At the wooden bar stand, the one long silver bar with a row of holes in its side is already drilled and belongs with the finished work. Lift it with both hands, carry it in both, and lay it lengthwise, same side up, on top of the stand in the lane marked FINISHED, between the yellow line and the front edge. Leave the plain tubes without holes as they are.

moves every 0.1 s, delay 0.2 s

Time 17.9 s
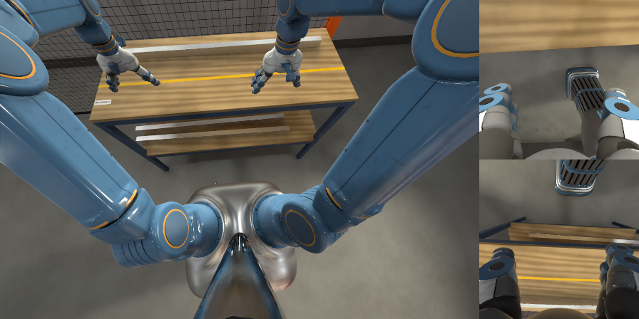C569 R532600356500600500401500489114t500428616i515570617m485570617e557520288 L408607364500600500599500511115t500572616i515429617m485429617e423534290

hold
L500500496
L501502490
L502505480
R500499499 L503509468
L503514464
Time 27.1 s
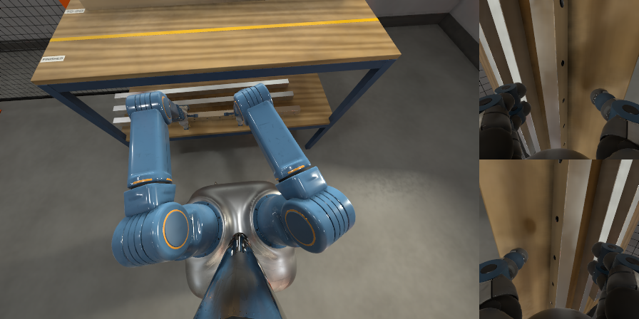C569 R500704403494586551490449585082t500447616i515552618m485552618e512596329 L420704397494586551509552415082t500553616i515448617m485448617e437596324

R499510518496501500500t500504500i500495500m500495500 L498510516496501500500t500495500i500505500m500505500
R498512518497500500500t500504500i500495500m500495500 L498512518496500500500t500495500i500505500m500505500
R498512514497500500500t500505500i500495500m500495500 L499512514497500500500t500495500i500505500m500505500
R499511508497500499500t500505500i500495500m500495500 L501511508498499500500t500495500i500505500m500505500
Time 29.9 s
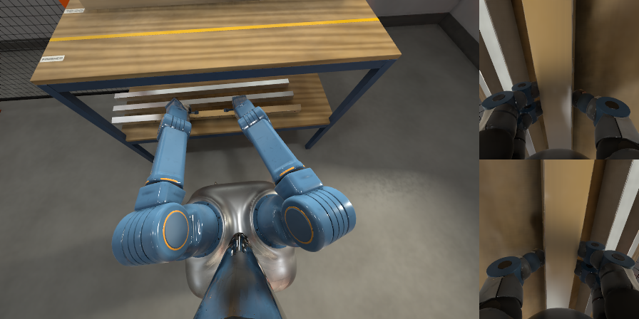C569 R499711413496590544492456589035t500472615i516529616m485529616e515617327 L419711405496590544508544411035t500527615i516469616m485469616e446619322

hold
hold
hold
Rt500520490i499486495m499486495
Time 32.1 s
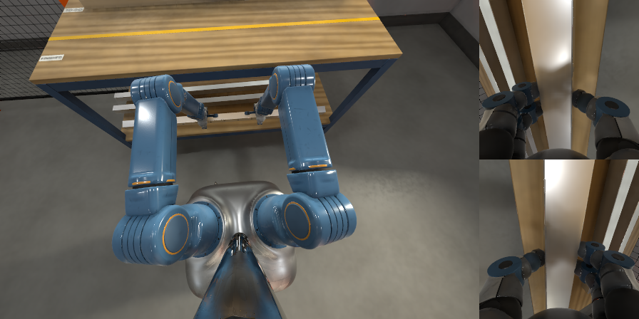C569 R530698397496589545492455589035t500472615i516530616m485530617e536583334 L449698389495590544508544411035t500527615i515469616m485469616e448584325

R511465461500500500500e522457490 L511464461
R509460461 L509459460501499499500
R507458464 L507458463
R504455468 L504455467
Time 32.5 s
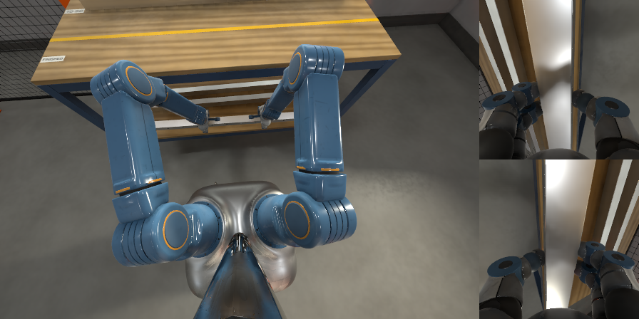C569 R535687383496589545491455589035t500472615i515530617m485530617e545569332 L454686375496589544508545411035t500526615i515469616m485469616e435573320

R503452471 L503451470e500454476
R502449476 L503448475e505452472
R502447482 L502446480e509452468
R501446487 L501445486
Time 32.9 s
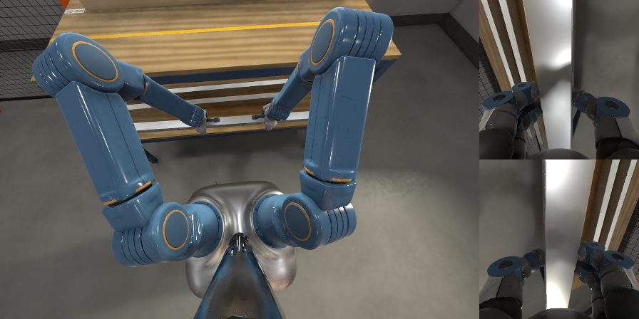C569 R536667370496589545491455589035t500472615i515530617m485530617e549549322 L456667362496589545509545411035t500526615i515469617m485469616e430554311

R501444491500500500500 L500444490
R500443494 L500443494
R500443497 L500442497
R500443499 L499442500
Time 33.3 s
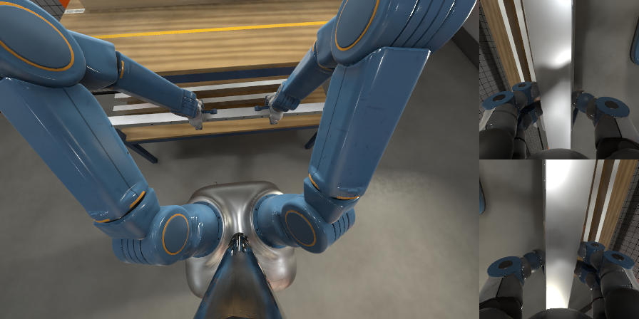C569 R537644365495589545491455589035t500472615i515530617m485530617e546530305 L456644356496589545509545411035t500526615i515469617m485469616e434534296

R500442501500500500500 L499442501
R500442502 L500442501
R500443505 L500442504
R500443509 L500442509
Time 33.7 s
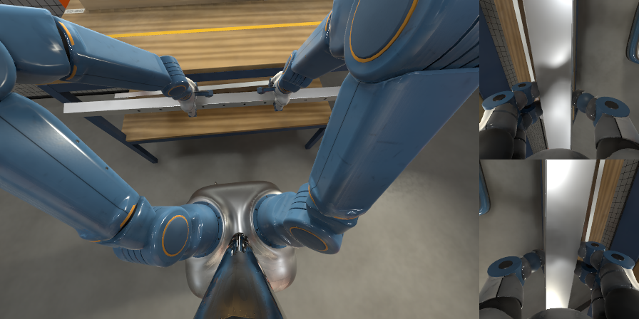C569 R537620364495589544491455589035t500472615i515530617m485530617e539518287 L456620356496590544509545411035t500526615i516469617m485469616e433523279

R499445516 L499445516
R498449525 L498449525
R497457535500501499500 L496458535500499499500
R496469545499501499500e482514532 L495470545499499499500
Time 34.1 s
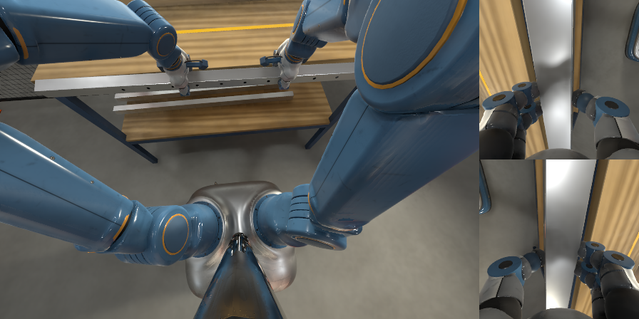C569 R536598369495590544491455589035t500472615i515530617m485530617e536514276 L456597361496590544509544411035t500526615i516469617m485469616e431519270

R496481550497500500500e482521544 L495482550498499500500
R496491550496500500500 L495491550496500500500
R496498546496500500500 L496497546496500499500
R496504541495500499500 L495501541496499499500
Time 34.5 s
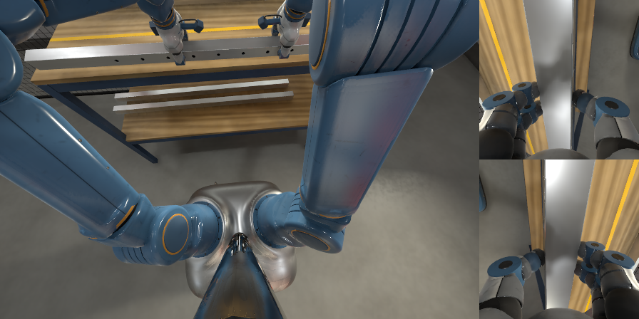C569 R535587388496591541491459591035t500472615i515530617m485530617e530520288 L454587380496591541509541409035t500526615i516469617m485469617e433524282

R497508535494500499500 L496505536495499500500
R498512530493500500500 L497509531494500500500
R498513523494500500500 L497512524494500499500
R498514516494500499500 L498512517494499499500
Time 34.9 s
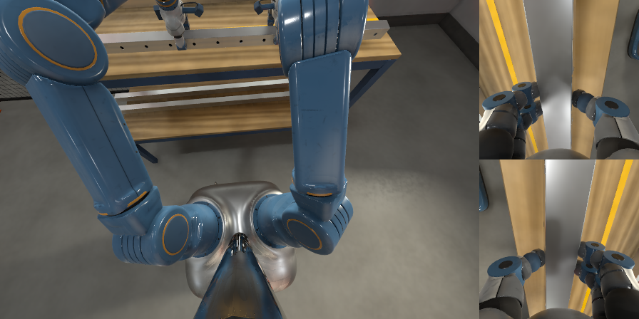C569 R533590406497595532490468594035t500472615i515530617m485530617e527535309 L452590398497595532510532406035t500526615i516469617m485469617e438538302

R499512510495500499500 L498511510495499499500
R500512506497500500500 L499510506497500500500
R500508503498500500500 L499507502
R500503500 L499502500500499500500
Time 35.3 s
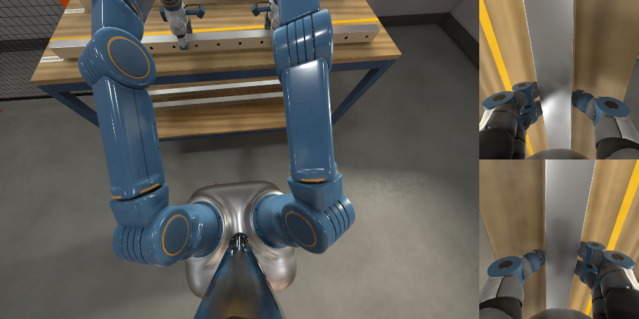C569 R532598413498597523490477597035t500472615i515530617m485530617e530551322 L451597405498597522510522403035t500526615i516469617m485469617e445554315

R500501499 L499498499
hold
hold
R500502499t500512495i500492498m500492498 L500500500t500489495i499508498m499508498
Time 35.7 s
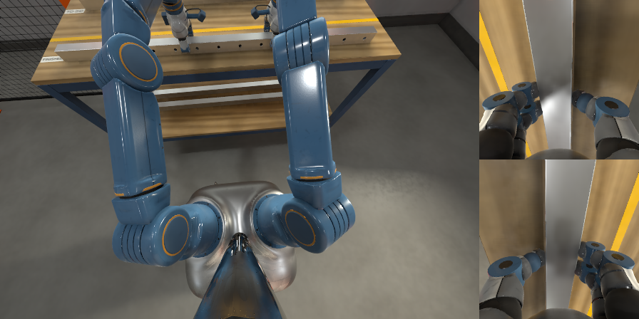C569 R532600414498598522490478597035t500472615i515530617m485530617e531555325 L451600406498598521510522403035t500526615i516469617m485469617e447558318

R500501499t500501500i500499500m500499500 L500499500t500499500i500501500m500501500
R500499499t500499500i500501500m500501500 L500497499t500501500i500499500m500499500
R500497499501500500500t500498500i500501500m500501500 L500496499t500501500i500499500m500499500
R500494499t500498500i500501500m500501500 L500492499501500500500t500501500i500498500m500498500
R500489499502500500500t500498500i500502500m500502500 L500489499502500500500t500502500i500498500m500498500
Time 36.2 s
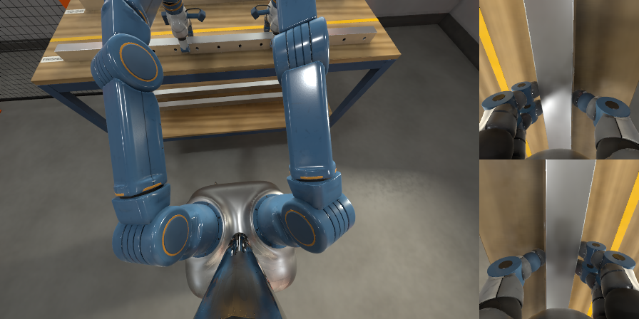C569 R532599414498598522490478597037t500471616i515531617m485531617e531555325 L451599406498598522510522403038t500528616i516468617m485468617e447558318

R501483498502500501500t500490500i500508500m500508500 L500484498503500500500t500511500i500492500m500492500
R500478495503500501500t500485500i500514500m500514500 L501479495503500501500t500520499i499486500m500487500
R501473488t500481500i500518500m500518500 L502472488t500521500i499482500m499482500
R502469480502500500500t500480500i500520500m500520500 L502469480501500500500t500521500i500480500m499480500
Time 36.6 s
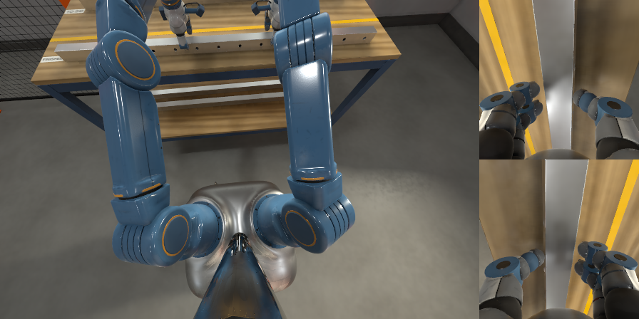C569 R532595414497597524490476597043t500468616i515534617m485534617e531553324 L451595406498597524510524404044t500531616i516465617m485465617e447555316

R503469469t500479500i500519500m500519500e491462467 L502470469t500519500i500482500m500480500
R503472460t500480500i500519500m500519500 L504473460t500518500i500480500m500479500
R504477457t500483500i500514500m500514500 L504478457t500516500i500487500m500487500e480464460
R505484460 L504484460t500510500i500492500m500493500
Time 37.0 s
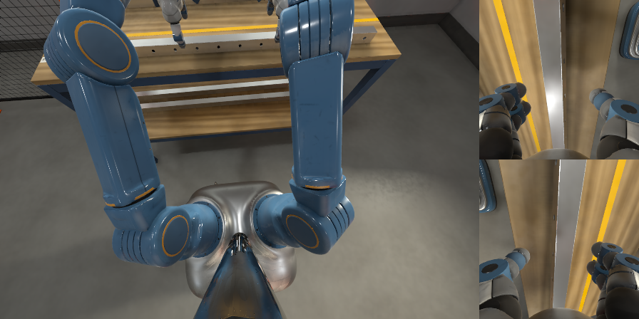C569 R533583405497596527490473596085t500446616i515554618m485554618e529540314 L452583397497596526510527404087t500555616i515445618m485445618e443543307

R503491470i500506499m500506499 L503490470i500495499m500496499
R502495481t500497499 L502495481t500503499
R501498492 L501498492
hold
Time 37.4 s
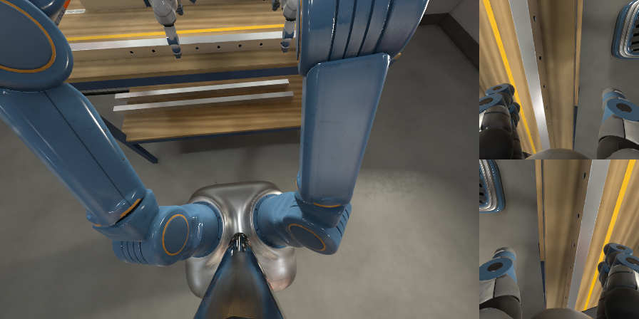C569 R534576389497596527490472596114t500430616i515568618m485568618e529525298 L453575381497596527510527404115t500570616i515431618m485431618e436530292

L500500500500500500500
hold
hold
hold
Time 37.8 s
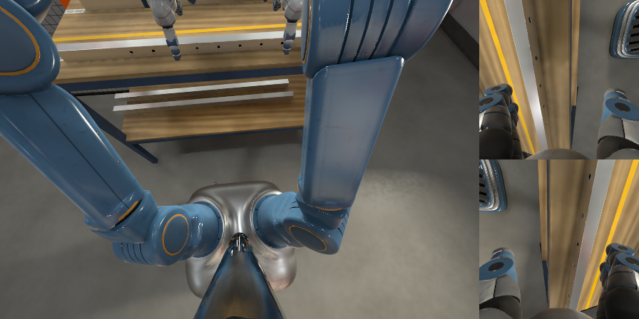C569 R535575387497596527490473596114t500428616i515571617m485570617e530524295 L454575379497596526510527404115t500572616i515429617m485429617e436528290

hold
hold
L500500499
hold
